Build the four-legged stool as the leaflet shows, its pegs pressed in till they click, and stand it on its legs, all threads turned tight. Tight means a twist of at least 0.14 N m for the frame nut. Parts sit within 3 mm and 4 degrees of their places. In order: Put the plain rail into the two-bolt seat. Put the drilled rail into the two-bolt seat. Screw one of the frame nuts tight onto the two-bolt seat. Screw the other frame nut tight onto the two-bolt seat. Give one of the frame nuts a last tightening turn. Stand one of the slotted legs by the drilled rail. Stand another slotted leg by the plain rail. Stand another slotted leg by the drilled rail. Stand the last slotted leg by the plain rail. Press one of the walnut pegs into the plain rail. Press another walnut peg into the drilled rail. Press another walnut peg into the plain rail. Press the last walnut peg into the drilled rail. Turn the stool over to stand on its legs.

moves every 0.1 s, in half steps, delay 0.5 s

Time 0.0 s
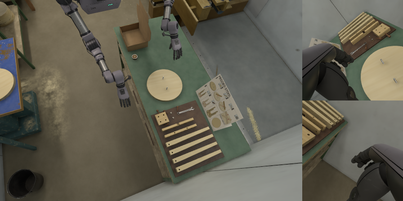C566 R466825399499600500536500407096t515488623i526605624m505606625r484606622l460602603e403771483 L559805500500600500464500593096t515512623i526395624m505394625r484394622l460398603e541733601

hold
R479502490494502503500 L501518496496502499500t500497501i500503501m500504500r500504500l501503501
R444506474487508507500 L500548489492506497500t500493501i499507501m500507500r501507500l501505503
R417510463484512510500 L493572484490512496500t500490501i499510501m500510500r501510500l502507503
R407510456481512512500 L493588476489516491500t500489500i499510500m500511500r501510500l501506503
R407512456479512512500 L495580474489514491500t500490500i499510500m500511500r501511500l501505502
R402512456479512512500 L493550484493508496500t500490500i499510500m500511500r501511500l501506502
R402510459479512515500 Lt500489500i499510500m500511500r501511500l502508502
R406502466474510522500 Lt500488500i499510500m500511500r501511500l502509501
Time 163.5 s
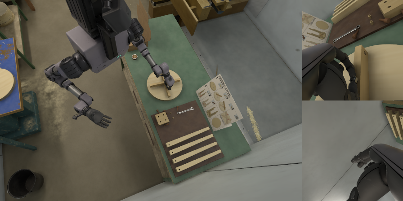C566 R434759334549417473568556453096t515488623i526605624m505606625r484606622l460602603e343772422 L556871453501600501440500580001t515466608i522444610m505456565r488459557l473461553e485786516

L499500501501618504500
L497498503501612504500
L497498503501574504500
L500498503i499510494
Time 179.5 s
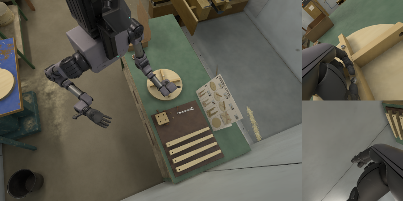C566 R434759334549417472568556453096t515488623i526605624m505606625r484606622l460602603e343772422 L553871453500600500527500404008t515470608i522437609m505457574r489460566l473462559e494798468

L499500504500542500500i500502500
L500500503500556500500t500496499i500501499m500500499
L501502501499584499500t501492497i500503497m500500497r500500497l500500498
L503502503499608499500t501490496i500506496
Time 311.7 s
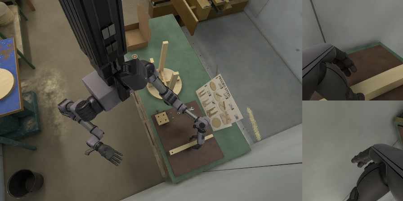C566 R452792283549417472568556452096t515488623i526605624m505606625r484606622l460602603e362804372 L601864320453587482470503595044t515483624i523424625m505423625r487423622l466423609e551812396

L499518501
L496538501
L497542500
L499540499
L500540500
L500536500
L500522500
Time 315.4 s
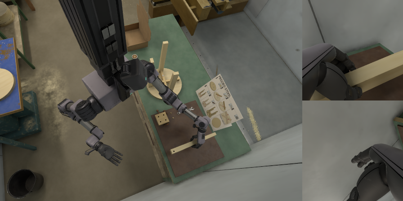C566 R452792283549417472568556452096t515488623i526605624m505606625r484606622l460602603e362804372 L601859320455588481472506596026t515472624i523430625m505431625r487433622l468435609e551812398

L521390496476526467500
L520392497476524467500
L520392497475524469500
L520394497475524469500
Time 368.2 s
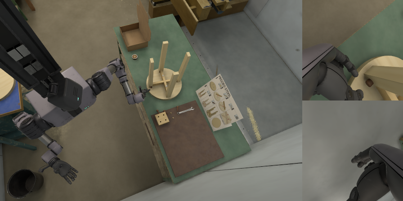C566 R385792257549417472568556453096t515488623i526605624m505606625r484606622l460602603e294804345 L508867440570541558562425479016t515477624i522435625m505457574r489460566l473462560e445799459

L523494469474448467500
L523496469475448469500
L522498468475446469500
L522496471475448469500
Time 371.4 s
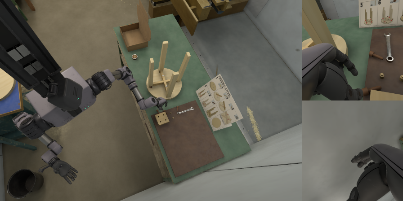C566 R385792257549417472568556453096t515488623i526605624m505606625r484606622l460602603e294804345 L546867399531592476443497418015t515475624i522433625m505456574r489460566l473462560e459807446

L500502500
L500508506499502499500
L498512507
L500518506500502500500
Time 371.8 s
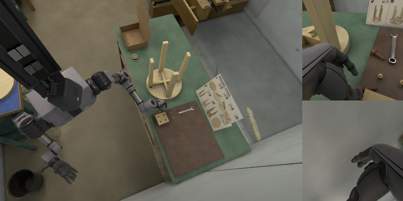C566 R385792257549417472568556453096t515488623i526605624m505606625r484606622l460602603e294804345 L547873399539588473452495412015t515475624i522433625m505456574r489460566l473462560e455813440

L501524501
L500522497
L499520499
L500516497
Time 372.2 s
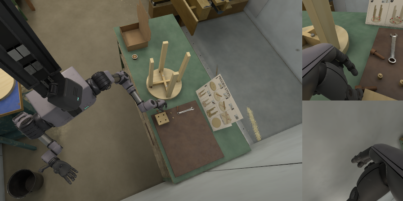C566 R385792257549417472568556453096t515488623i526605624m505606625r484606622l460602603e294804345 L547874399539588473451494413015t515475624i522433625m505456574r489460566l473462560e454813441

L501514496
hold
L500502500
hold
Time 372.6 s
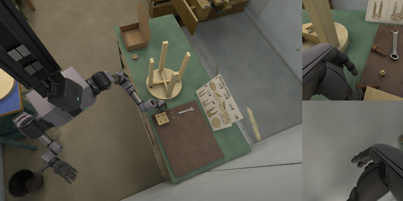C566 R385792257549417472568556453096t515488623i526605624m505606625r484606622l460602603e294804345 L547879399538588472451494413015t515475624i522433625m505456574r489460566l473462560e453815439

hold
Lt500496500i500502500
Lt500494500i500504500
hold
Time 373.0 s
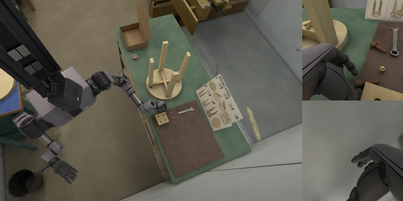C566 R385792257549417472568556453096t515488623i526605624m505606625r484606622l460602603e294804345 L547881399538588472451494413015t515474624i522433625m505456574r489460566l473462560e452817436

Lt500495500i500504500
Lt500495500i500504500
Li500504500
Lt499494500i499504500
Lt500495499i500503499
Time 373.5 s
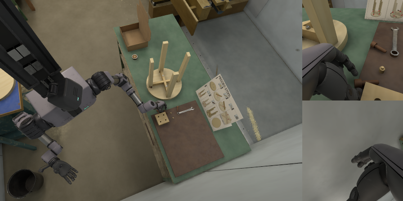C566 R385792257549417472568556453096t515488623i526605624m505606625r484606622l460602603e294804345 L547881399538588472450494413012t515472625i522434625m505456574r489460566l473462560e452817436

Lt500490497i499508497m500500497r500500498l500500498
Lt501485494i499513494r500500497
Li499513495m500500497l500500497
Lt502485495i499514495m500500497r500500497
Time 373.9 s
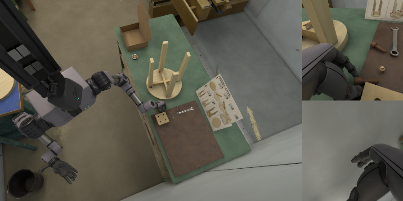C566 R385792257549417472568556453096t515488623i526605624m505606625r484606622l460602603e294804345 L547881399538588472450494413006t516468625i522438626m505456574r489460566l473462560e452817437

Lm500500497r500500497l500500498
Lm500500497l500500498
Lm500500497r500500497l500500498
L500494503
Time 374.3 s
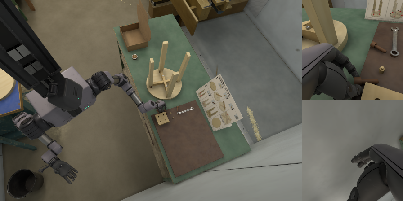C566 R385792257549417472568556453096t515488623i526605624m505606625r484606622l460602603e294804345 L547881399538588472451494413004t515467625i522440625m505456572r489460565l473462558e452817437

L501482504m500500497r500499497l500499498
L503460506t502490497i499510497m500500497r500499497l500499498
L503434509t502494498i499506498r500499498l500499498
L484430518503496500500t502493499i499507498m500499499r500499499l500499499
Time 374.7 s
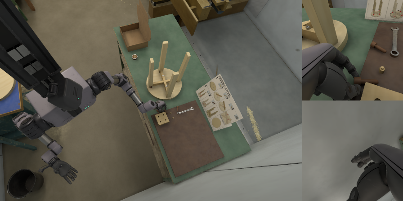C566 R385792257549417472568556453096t515488623i526605624m505606625r484606622l460602603e294804345 L547881399538588472451494413003t515466624i522440625m505456569r489460561l473462556e452817437

L450446532510488499500t502491498i499509497m500499499r500499500l500499499
L420472541514484497500t502489497i499510496l500499499
L405494545516482499500t503488496i499512496r500499499
L400506547516482502500t503486496i499513496m500500499
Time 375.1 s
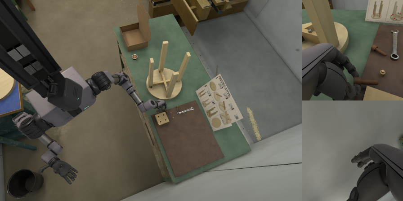C566 R385792257549417472568556453096t515488623i526605624m505606625r484606622l460602603e294804345 L547877400538588472451494413003t514466624i522440625m505456565r488459558l473462553e454814440

L402510545514482503500t503485495i499514495
L400512547514482503500
L400512547515482504500i499515494
L399512545515482504500
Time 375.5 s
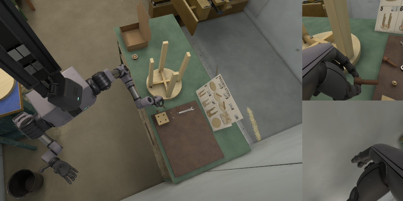C566 R385792257549417472568556453096t515488623i526605624m505606625r484606622l460602603e294804345 L538865406541589481457500410004t515466625i522440625m505455564r488458557l472460552e453805451

L400512544514482503500
L402512545515480504500
L400510547515480504500
L423508536510486504500
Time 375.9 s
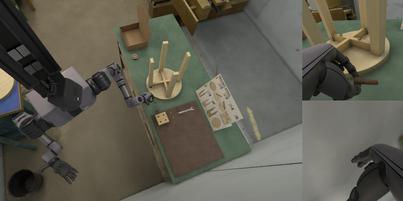C566 R385792257549417472568556453096t515488623i526605624m505606625r484606622l460602603e294804345 L516867417542591496469510405003t515466624i522440626m505455563r488457556l472460551e436806454

L466504516506494503500t504488497i499512496
Lt504489497i499511496
Lt503494498i499507498
Lt502493498m500500501r500500501
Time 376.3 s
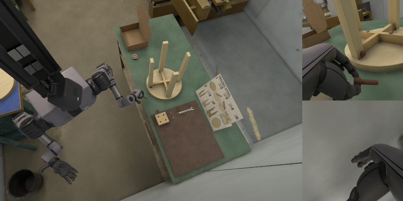C566 R385792257549417472568556453096t515488623i526605624m505606625r484606622l460602603e294804345 L494869428538592512483520404003t514466624i522440625m505455563r488457556l472460551e416806451

Lm500500502l500500501 B500502503
Lr500501502 B502505510
B505510521
L501500499 B507516533
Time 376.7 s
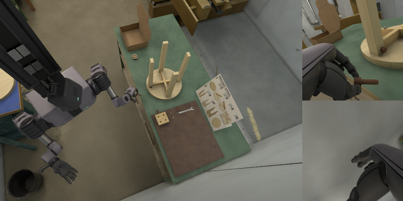C566 R385792257549417472568556453096t515488623i526605624m505606625r484606622l460602603e294804345 L484870433535591520488525404004t515466625i522440625m505455563r488457556l472460551e408804450

B509522544
B511526553
B513530561
B514534568
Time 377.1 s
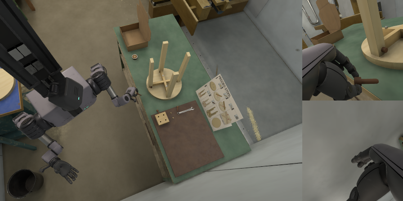C566 R387792257549417473569556454096t515488623i526605624m505606625r484606622l460602603e295804344 L483870434535591520489525404005t516467624i522439626m505455564r488457557l472460552e408804451

B514535571
B514536574
B514537576
B515539578
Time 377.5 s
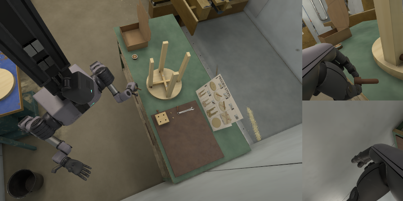C566 R409792262552417479574556463096t515488623i526605624m505606625r484606622l460602603e307804336 L482870450532591524502525403005t516467624i522439626m505455565r488458558l472460552e405805456

B515537575
B514535570
B513532566
B511528558
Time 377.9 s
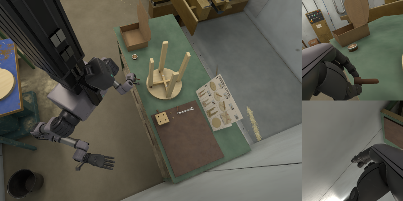C566 R446792276555417491580556480096t515488623i526605624m505606625r484606622l460602603e330805327 L477870475526591531523525406005t516467624i522439626m505455565r488458558l472460552e400804465

B510524550
B508520542
L500500500 B506515530
B504510519
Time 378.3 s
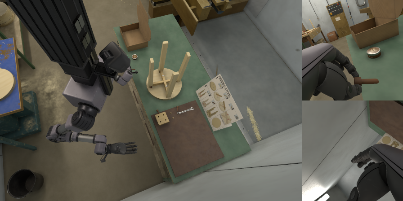C566 R480792299556417504583556499096t515488623i526605624m505606625r484606622l460602603e356805322 L464870501518592536544525414005t516467624i522439626m505455565r488458558l472460552e392804473

B502504509
hold
hold
hold
